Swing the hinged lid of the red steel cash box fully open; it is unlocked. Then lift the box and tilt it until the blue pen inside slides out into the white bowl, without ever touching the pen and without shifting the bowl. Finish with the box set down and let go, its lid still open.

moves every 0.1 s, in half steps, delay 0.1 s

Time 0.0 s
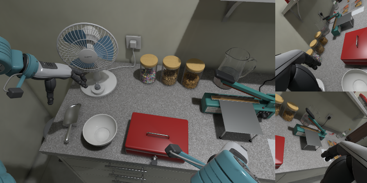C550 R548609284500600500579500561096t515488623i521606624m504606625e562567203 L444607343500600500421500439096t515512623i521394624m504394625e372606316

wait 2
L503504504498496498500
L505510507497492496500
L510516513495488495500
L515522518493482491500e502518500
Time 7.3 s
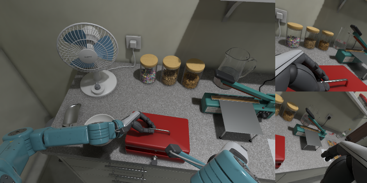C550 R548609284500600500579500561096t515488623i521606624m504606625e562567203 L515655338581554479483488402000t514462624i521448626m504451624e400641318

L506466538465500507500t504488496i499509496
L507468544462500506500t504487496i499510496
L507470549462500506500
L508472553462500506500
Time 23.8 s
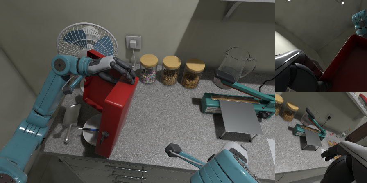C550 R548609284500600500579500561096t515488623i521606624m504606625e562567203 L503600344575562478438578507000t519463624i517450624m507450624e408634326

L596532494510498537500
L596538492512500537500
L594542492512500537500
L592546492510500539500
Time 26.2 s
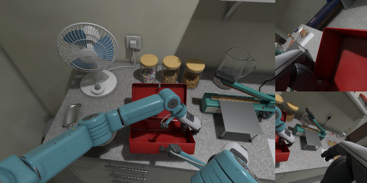C550 R548609284500600500579500561096t515488623i521606624m504606625e562567203 L555676340503600500403503524000t517459623i519447625m506449624e466628320

L498538500501500504500
L496532503i498519491m501512494
L497518505
Lt497470483i497519491m502510495
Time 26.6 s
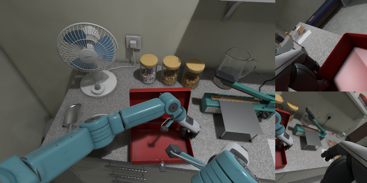C550 R548609284500600500579500561096t515488623i521606624m504606625e562567203 L555682340501600500403501524000t517459623i524446626m502451623e467629319

L498504498
hold
hold
L498506498t498477489i496514494m502507496
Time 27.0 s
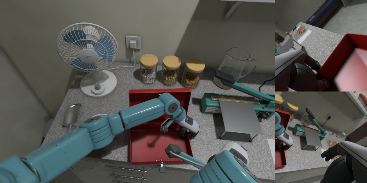C550 R547609284500600500579500561096t515488623i521606624m504606625e562567203 L554682340501600500403501523000t517459623i524446626m503451623e467629319

Lt498492497i498505498m501503499
L500504500t500501500i501500500m499500500
L500502500t500501500i502499500m499499500
L500496498t500501500i501498500m499498500
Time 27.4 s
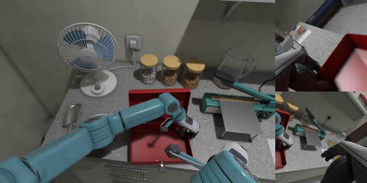C550 R548609284500600500579500561096t515488623i521606624m504606625e562567203 L554682340501600500403501524000t517462624i524444626m502450624e467629319

L500486498500500502500t500501500i500497500m500497500
L500468500t499505500i500494500m499492500
L500454500t498513500i499489499m500486501
L498444498t498518500i499485499m500482501
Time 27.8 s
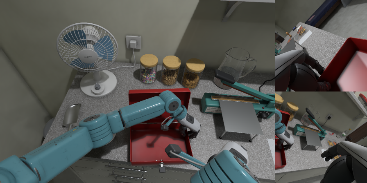C550 R548609284500600500579500561096t515488623i521606624m504606625e562567203 L554676340500600500403500524011t517467624i524439626m502442624e466627320

L497434492i498487500m501484502e487478520
L495422482t500508501m502490501
L490414473i498497500
L489406465i499499500m501498500
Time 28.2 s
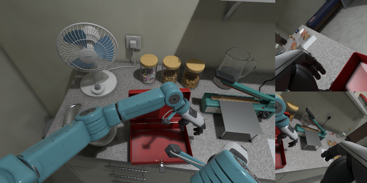C550 R548609284500600500579500561096t515488623i521606624m504606625e562567203 L553657336500600501403500524039t515481625i522426625m504427625e463623325

L486402460
L486404462
L488416463
L492438473
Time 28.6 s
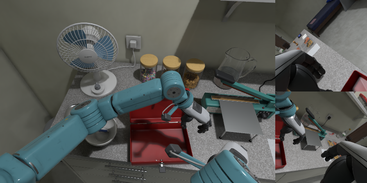C550 R548609284500600500579500561096t515488623i521606624m504606625e562567203 L550640328500600501403500524040t516481625i521426625m504426625e462617328

L496462484
L497482494
hold
hold
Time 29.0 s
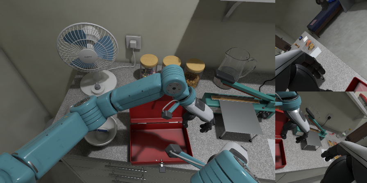C550 R548609284500600500579500561096t515488623i521606624m504606625e562567203 L549635326500600500403500524040t516481625i521426625m504426625e462615328

hold
hold
hold
hold
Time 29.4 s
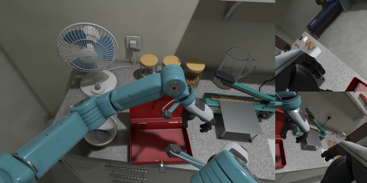C550 R548609284500600500579500561096t515488623i521606624m504606625e562567203 L549635326500600500403500524040t516481625i521426625m504426625e462615328

hold
hold
hold
hold
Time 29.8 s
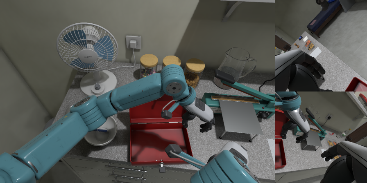C550 R548609284500600500579500561096t515488623i521606624m504606625e562567203 L549635326500600500403500524040t516481625i521426625m504426625e462615328

done
